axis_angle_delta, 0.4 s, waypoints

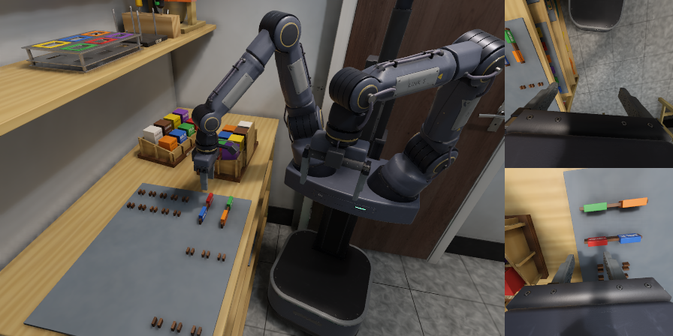R 374 -418 90, 0 -3 -100, 97 25 -1, 52. L 445 -33 267, 0 0 -100, 0 100 0, 110. Base. Camera 981 15 655, -75 -34 -57, -44 90 5

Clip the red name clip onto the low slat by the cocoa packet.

right position: 1.4 2.2 -2.8; rotation: 0.91 -0.01 0.42 1.8
left position: 0.0 0.0 0.0
base: 0.0 0.0 0.0
